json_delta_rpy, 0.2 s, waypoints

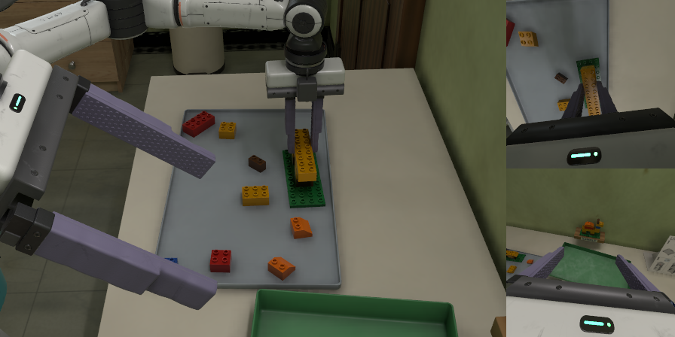R 457 -75 440, 78 14 -61, 17 -98 0, 128. L 514 501 72, 0 0 -100, 99 17 0, 30. Base. Camera 551 -408 774, -11 76 -64, 99 12 -3

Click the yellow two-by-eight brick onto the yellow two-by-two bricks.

{"right": {"position": {"x": 1.0, "y": 0.3, "z": -0.3}, "rotation": {"roll": 0.0, "pitch": 0.1, "yaw": 0.0}}, "left": {"position": {"x": 0.0, "y": 0.0, "z": -12.5}, "rotation": {"roll": 0.1, "pitch": 0.2, "yaw": 0.0}, "grip": 0.17}, "base": {"forward": -0.1, "left": 0.0, "turn_left": 0.0}}
